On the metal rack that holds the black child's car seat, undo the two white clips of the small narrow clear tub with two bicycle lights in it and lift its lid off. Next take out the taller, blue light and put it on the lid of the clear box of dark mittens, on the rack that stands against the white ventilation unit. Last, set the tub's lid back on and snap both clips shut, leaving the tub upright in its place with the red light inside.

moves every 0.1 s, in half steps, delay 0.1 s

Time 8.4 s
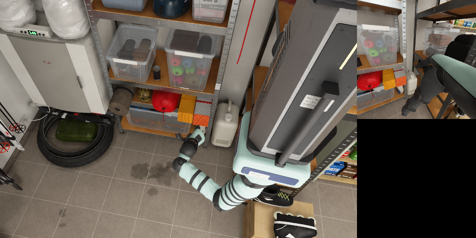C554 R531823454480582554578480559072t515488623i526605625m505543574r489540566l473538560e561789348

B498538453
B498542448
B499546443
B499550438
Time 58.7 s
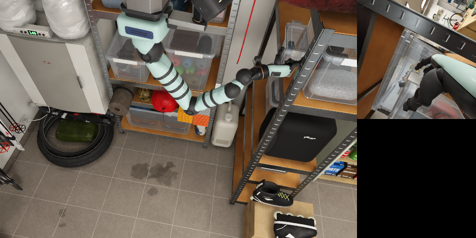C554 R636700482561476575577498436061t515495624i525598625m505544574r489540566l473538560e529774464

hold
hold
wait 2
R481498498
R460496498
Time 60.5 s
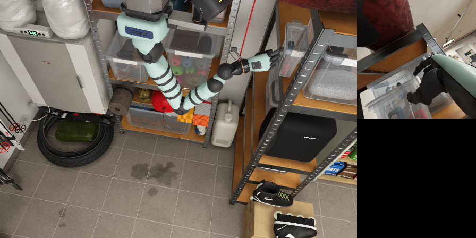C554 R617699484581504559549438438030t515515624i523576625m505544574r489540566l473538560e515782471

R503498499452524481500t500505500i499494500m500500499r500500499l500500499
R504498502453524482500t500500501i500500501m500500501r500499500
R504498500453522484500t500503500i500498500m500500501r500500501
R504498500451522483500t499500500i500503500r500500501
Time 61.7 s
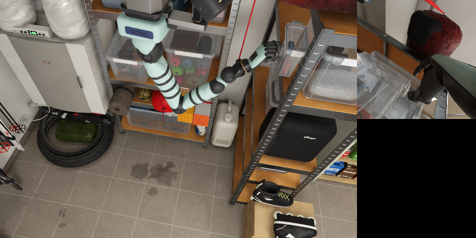C554 R620698481600503505503401516027t515518624i523575626m505544574r489540566l473538560e513783473

hold
R500500500500500500500
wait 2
R523500501
R544498504
R550498505
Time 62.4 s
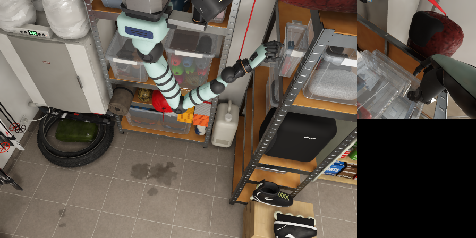C554 R622698481600504505503402517027t515518624i523575626m505544574r489540566l473538560e514783473

R545500502
R537500501
R530500502500498500500
R525500502
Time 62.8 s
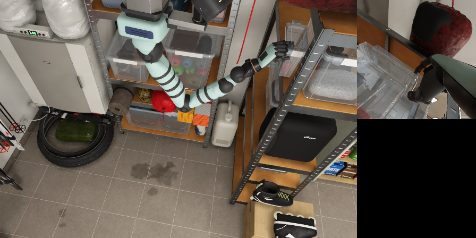C554 R632698482600504505503402517027t515518624i523575626m505544574r489540566l473538560e522779473

R524500500500500500500
R515500500
hold
hold
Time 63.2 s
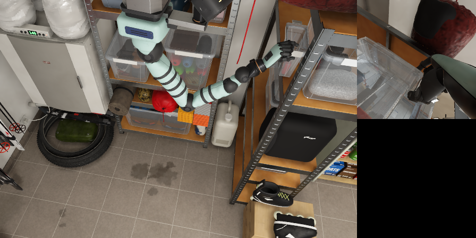C554 R637698482600504505503402518027t515518624i523575626m505544574r489540566l473538560e524778473

Rt500502500i500498500
Rt500506500i499495500
hold
Rt500505500i499495500
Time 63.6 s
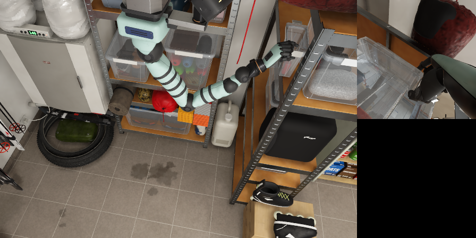C554 R636698482600504505503402518021t515521624i523572626m505544574r489540566l473538560e524778473

Rt500500499i500499500
Rt501504499i500496499r500500499l500500499
Rt501507498i500493498m500500497r500500497l500500497
Rt500506499i499495499
Rm500500497r500500497l500500497
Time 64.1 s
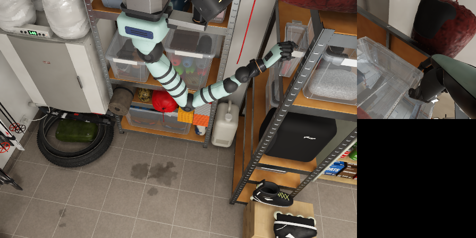C554 R636698482600504505503402517017t516524624i522568625m505544572r489540564l473538558e524778473

Rt499506499i499494499m500500497r500500497
R500500500497500501500t499508499i499492498m500500497r500500497l500500498
R499500497488500501500t499509499i499491498m500500497r500500497l500500498
R498498495479500504500t500510498i499490497m500500497r500501497l500500498
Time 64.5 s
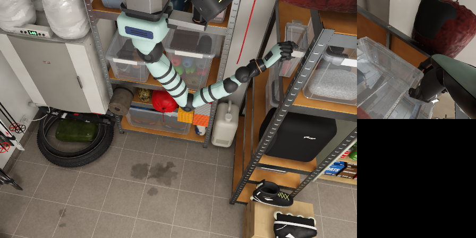C554 R636698483600504505503402519016t516525624i522568625m505544568r489540561l473538555e524778473

R498494495473500508500t499511497i499488497m500500497r500501497l500501498
R500492496470500509500t498512497i499487496m500500497l500501498
R500492496466500507500i499488497r500501498l500501498
R498494495464500508500t495513497m500501498
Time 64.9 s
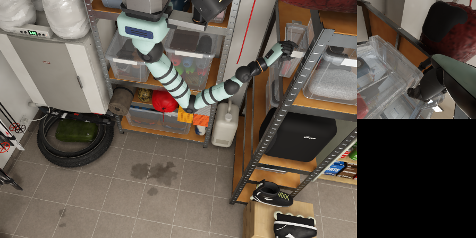C554 R636697482599509504507408538017t518524624i522568625m505544564r488541557l473539552e528776468

R500494496464500508500t496513497r500501499l500501499
R500494496467500510500t500506499i500491498
R500496496480500506500t502496501i500499500
R500498496t501492501i500502500m500499501r500499500l500499501
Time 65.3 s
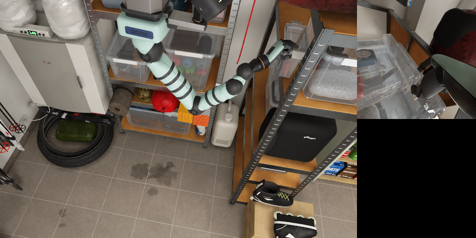C554 R636695481599515500512420559006t515533622i522564625m505545563r488542556l472540551e534770462

R500496496499498502500i500503500
R499492493t500495501i500502500
R499490493i500502500m500500501r500500501
R499492493
